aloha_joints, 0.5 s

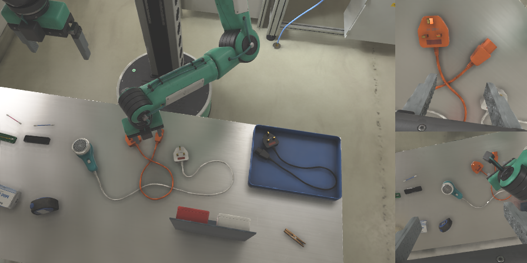R joints 110 16 -95 89 -71 91 -108, 578 0 1327, 0 0 -100, 0 100 0, 110. L joints 40 23 -50 88 43 -99 73, 598 146 948, 0 1 -100, -49 87 1, 63. Torso joints 835. Camera 964 375 1876, -40 -7 -91, -17 99 -1
[0.694, 0.397, -0.869, 1.529, 0.755, -1.731, 1.278, 0.58, 1.915, 0.288, -1.659, 1.548, -1.244, 1.592, -1.892, 1.00, 0.835]

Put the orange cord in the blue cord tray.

[0.703, 0.360, -0.888, 1.511, 0.745, -1.724, 1.267, 0.58, 1.914, 0.289, -1.659, 1.549, -1.245, 1.591, -1.892, 1.00, 0.835]
